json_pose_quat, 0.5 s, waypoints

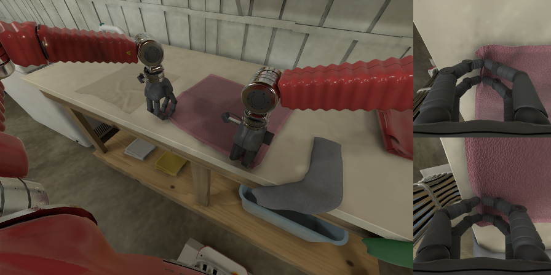R 426 68 14, 1 0 -100, 99 -16 1, 1, tips 18 -10 142, 18 7 141, -18 9 141, -18 -7 141. L 481 407 15, 2 0 -100, 99 -16 1, 0, tips 18 10 142, 18 -4 140, -18 -8 142, -18 8 142. Camera 110 36 440, 59 30 -75, 46 -89 0
{"right": {"position": [0.426, 0.068, 0.014], "rotation": [0.005, 0.761, 0.648, 0.002], "gripper": 0.001, "thumb": [0.018, -0.010, 0.142], "index": [0.018, 0.007, 0.141], "middle": [-0.018, 0.009, 0.141], "ring": [-0.018, -0.007, 0.141]}, "left": {"position": [0.481, 0.407, 0.015], "rotation": [0.003, 0.763, 0.647, 0.007], "gripper": 0.000, "thumb": [0.018, 0.010, 0.142], "index": [0.018, -0.004, 0.140], "middle": [-0.018, -0.008, 0.142], "ring": [-0.018, 0.008, 0.142]}}

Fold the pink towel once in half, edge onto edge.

{"right": {"position": [0.434, 0.067, 0.016], "rotation": [-0.039, 0.763, 0.644, -0.030], "gripper": 0.000, "thumb": [0.018, 0.012, 0.131], "index": [0.018, -0.024, 0.121], "middle": [-0.018, -0.023, 0.121], "ring": [-0.018, 0.025, 0.121]}, "left": {"position": [0.488, 0.406, 0.016], "rotation": [-0.038, 0.762, 0.646, -0.029], "thumb": [0.018, -0.004, 0.137], "index": [0.018, 0.011, 0.134], "middle": [-0.018, 0.012, 0.133], "ring": [-0.018, -0.012, 0.133]}}
